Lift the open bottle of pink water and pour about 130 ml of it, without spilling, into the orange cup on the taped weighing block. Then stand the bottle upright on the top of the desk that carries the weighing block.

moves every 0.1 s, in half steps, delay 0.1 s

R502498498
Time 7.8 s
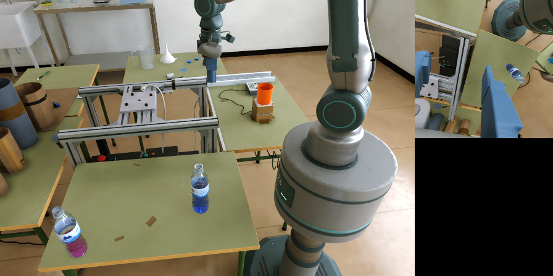C539 R500619480500600500512500401090e570511434

R499500492500500502500
R491504485501500504500
R479510471501500508500
R466518457500500510500
R451528440501500514500
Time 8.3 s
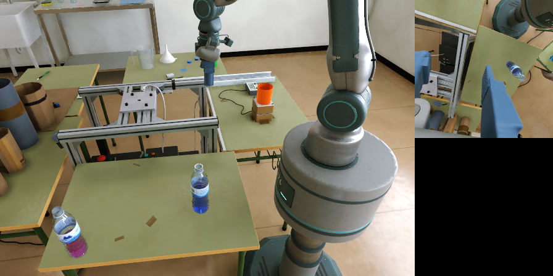C539 R496621476497600501512501401090e570511434

R438536426500500520500
R432540417500500522500
R432540415500500522500
R430540413498500523500
R430538415498502525500
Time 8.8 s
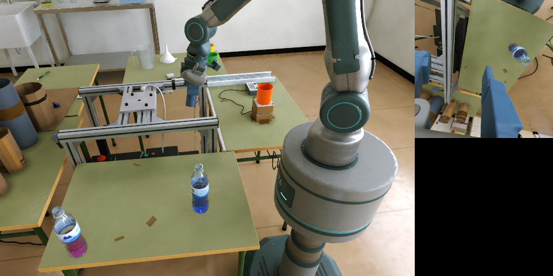C539 R479632457481598501512504401090e564512431

R432540415498502525500
R430538413498500525500
R430538413498500525500
R430538413498500525500
R431538411497498527500
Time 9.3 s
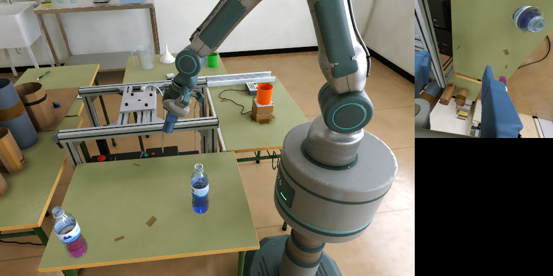C539 R460642435462592501510505401090e553515426

R431538411497498527500
R433538412497500529500
R433538410497500529500
R436540406497500531500
R436542406498500533500
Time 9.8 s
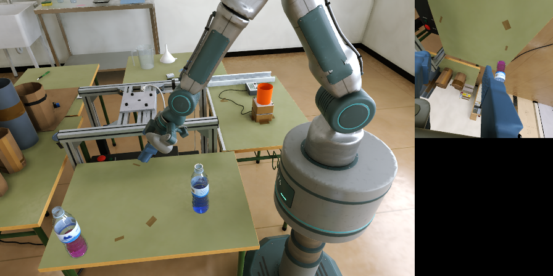C539 R442654413442581499509506401090e537523418

R439546411496500535500
R440550415495500538500
R442556417495500541500
R445558418494498546500
R450562426494496548500
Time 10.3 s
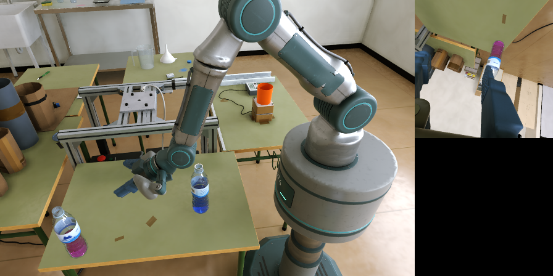C539 R424669389417555497507505400090e515546399

R453562433493494550500
R459562440491490552500
R465558449489486553500
R473548460488484547500
R481538471489484539500
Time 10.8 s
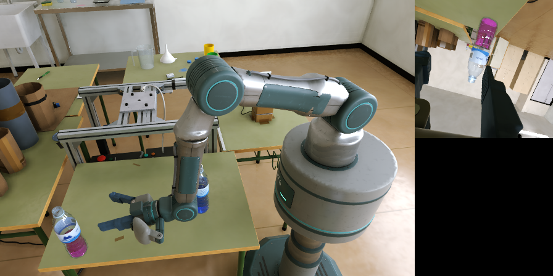C539 R414683374403519488513502401090e501576390

R487526482491486528500
R492516491495490519500
R497504496498494511500
hold
R500498502498500502500
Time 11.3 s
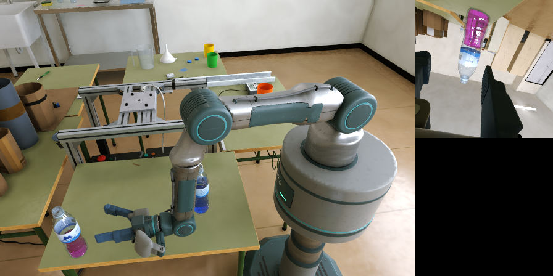C539 R411689370402501479521501402090e495596390

hold
hold
R498496500
R490496500
R475498496
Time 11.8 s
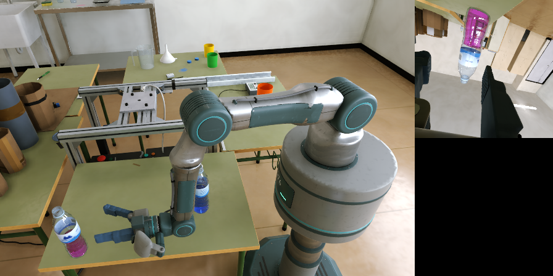C539 R410689370402500479521500402090e495597390

R458500493
R441500490
R429498488
R429496488
R435496491
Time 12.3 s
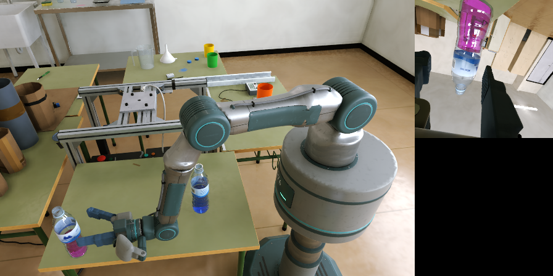C539 R394689367402499479521500402090e494603391

R446496495
R455496500
R468498504
R479496508
R489498508
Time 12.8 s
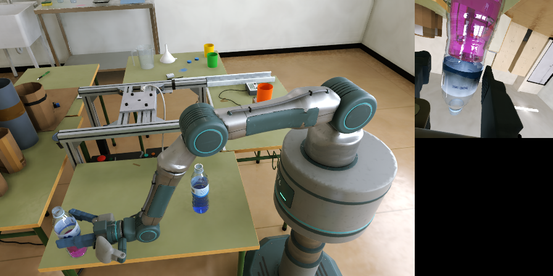C539 R383689367402499479521500402090e494608393

hold
hold
R502496502500500500460
R502496502500500500460
R502496502500500500460
R502496502500500500460
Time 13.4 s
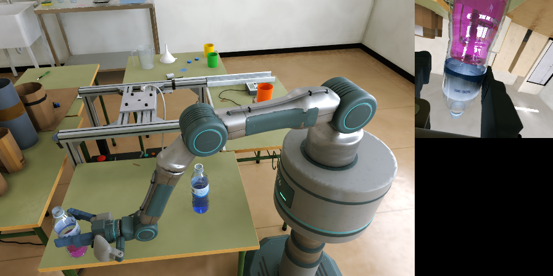C539 R382689368402500479521500402084e494609394

R502496502500500500460
R502496500500500500490
R502496500500500500490
R502490500500500500490
R502480502500500500490
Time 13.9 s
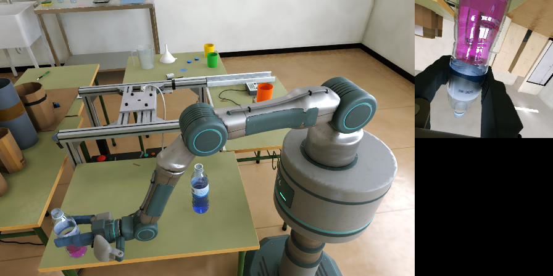C539 R382689368402500479521500402057e494608394

R502456502
R502432502
R500414500
R500414500
R500428500
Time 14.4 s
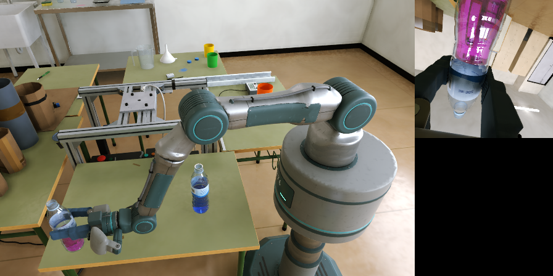C539 R382677368402500479521500402056e494597394

R500450502
R500472502
R502488502
hold
hold
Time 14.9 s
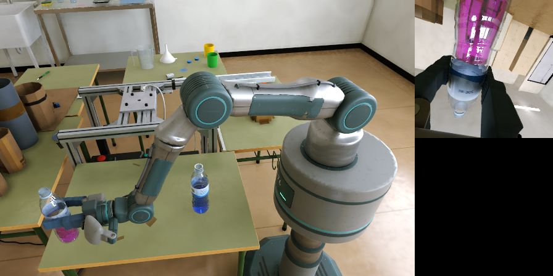C539 R382667368402500479521500402056e496587394

hold
hold
hold
R503492504
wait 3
R506490509
R509482519
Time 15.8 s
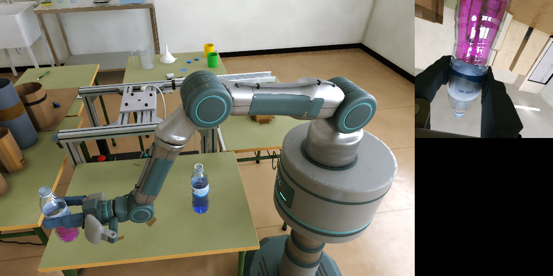C539 R382666368402500479521500402056e496587394

R517468538500502500500
R526456554
R536440575
R545432592
R555428604
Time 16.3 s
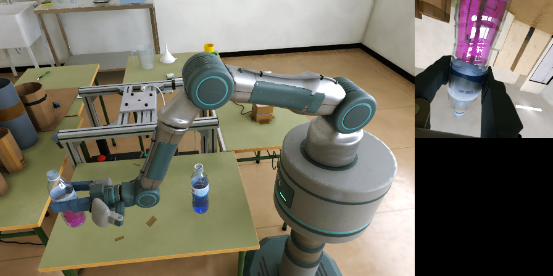C539 R387658379402501480520500402056e498576401

R563428611
R569432616500498502500
R573438615500496502500
R578446616500496502500
R580452616500496502500
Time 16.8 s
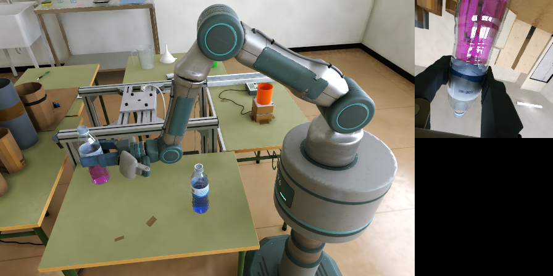C539 R404641407402500478522500402056e506555420

R584456615
R588460614498498500500
R591464614498500500500
R593470611498502500500
R595474611500504500500
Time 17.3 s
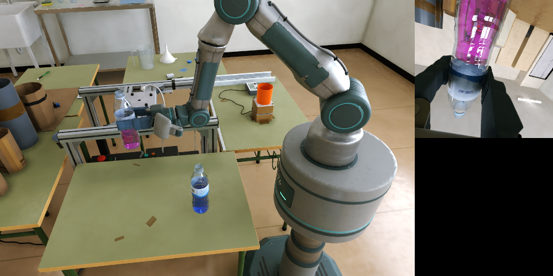C539 R426631436403500477523499403056e519542442

R597476611500506500500
R599478610500508502500
R601480608500510502500
R601484608500510502500
R603486608502512502500
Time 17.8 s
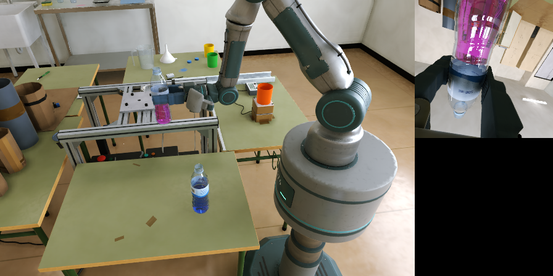C539 R451626465402500483517499402056e535535461

R605490607504514501500
R605492607506516501500
R607494607508518501500
R607496607510518500500
R608500605512518500500
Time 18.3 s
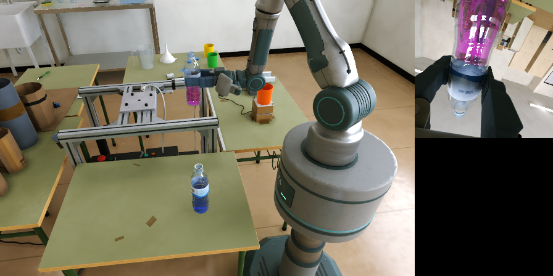C539 R478624493400500495505503400056e555533477

R608502605514520501500
R610506604518520501500
R610510604520520498500
R612514602522520496500
R612516602526520495500
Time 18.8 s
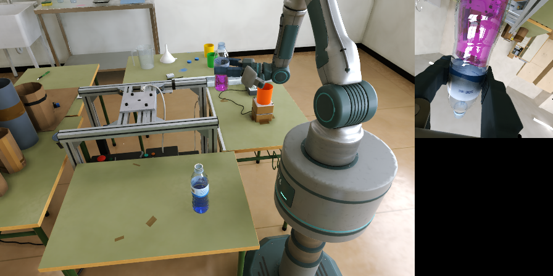C539 R506626520401500511489516402056e576535488

R611520600530518495500
R609524600531518494500
R609530600535516492500
R607536599539516489500
R605544599540516487500
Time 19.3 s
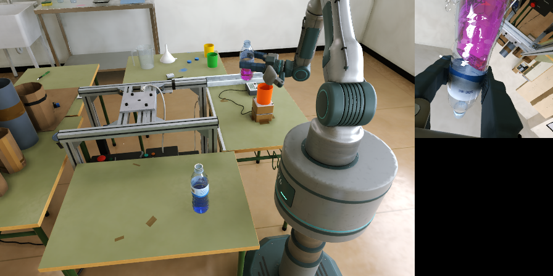C539 R534632546403499526476541412056e595543498

R599550598542514486500
R592558595546514484500
R583564591547512481500
R572572587547512479500
R561578580547512479500
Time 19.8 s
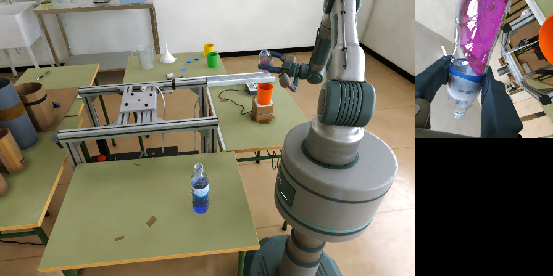C539 R559646571407499536475574437056e611561508

R548582573545512480500
R538582564541512480500
R525574550534510484500
R517564538526510487500
R510546525519508491500
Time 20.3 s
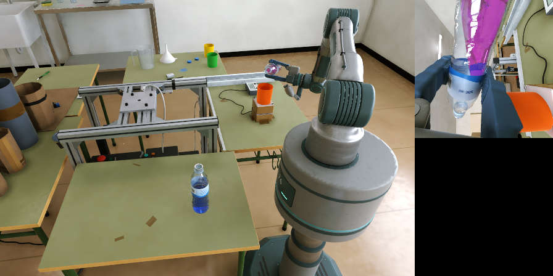C539 R571667589409499543485594471056e617585516

R506528513511506492500
R503512506505504495500
hold
hold
hold
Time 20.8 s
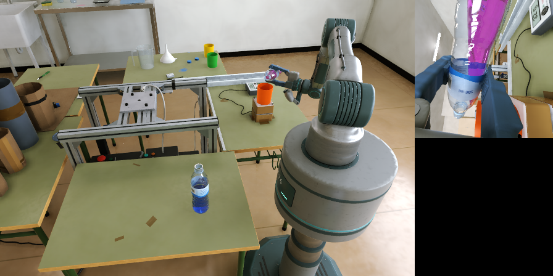C539 R573674593411500546489597480056e618592517

hold
hold
R495496495
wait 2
R497498496
hold
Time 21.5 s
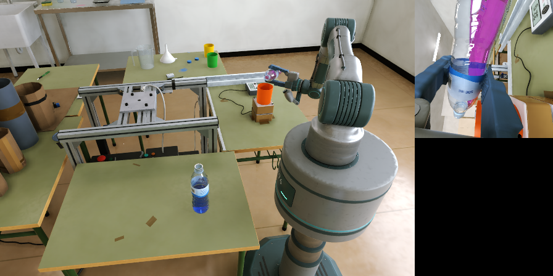C539 R573674593411500546489597480056e618592517

hold
hold
hold
hold
hold
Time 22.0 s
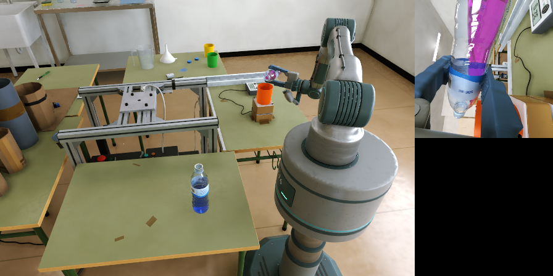C539 R573674592411500546489597480056e618592517

hold
hold
hold
hold
hold
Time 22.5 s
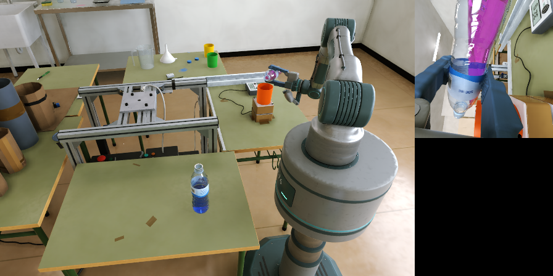C539 R573674592411500546489597480056e618592517

hold
hold
hold
hold
R502494502509500496500
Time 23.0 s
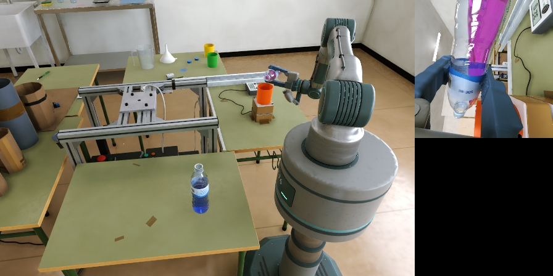C539 R573674592411500546489597480056e618592517

R507490503517500491500
R509490504519500491500
R507488505517500491500
R505488503515500491500
R502486502513502494500
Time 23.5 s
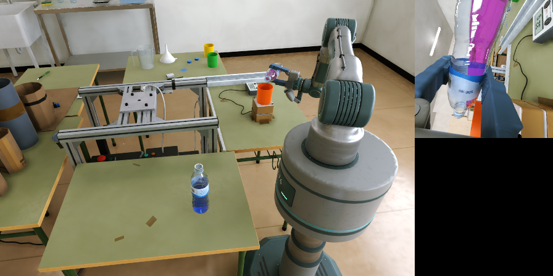C539 R574673594411500546495599491056e618592517

R500488498511502494500
R500488498509500494500
R498488500508498497500
R500490500506500497500
hold
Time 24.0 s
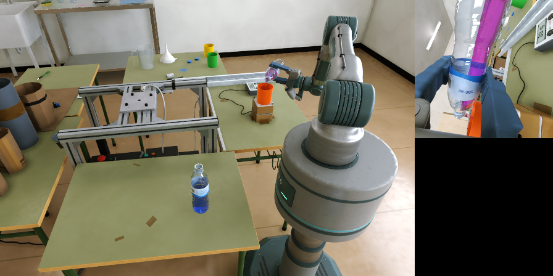C539 R575670594411500546500600500056e618590517

hold
R498496498502500500500
hold
hold
hold
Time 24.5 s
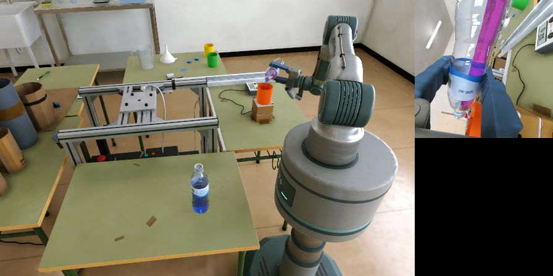C539 R575670594411500547501600502056e618590517

R499496496
hold
hold
hold
hold
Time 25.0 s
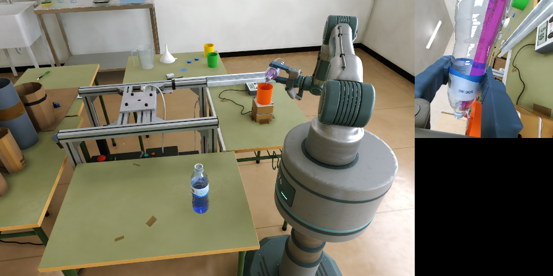C539 R575670594412500547501600502056e618589517

hold
hold
hold
hold
hold
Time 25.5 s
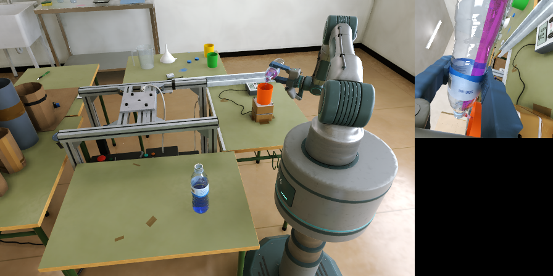C539 R575670594412500547501600502056e618589517

hold
R498492498504500497500
R500490498508500497500
R500490498
R500494498504500497500
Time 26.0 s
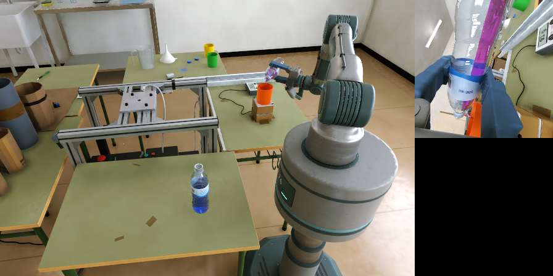C539 R575669594411500547502600504056e618589516

hold
hold
hold
hold
hold
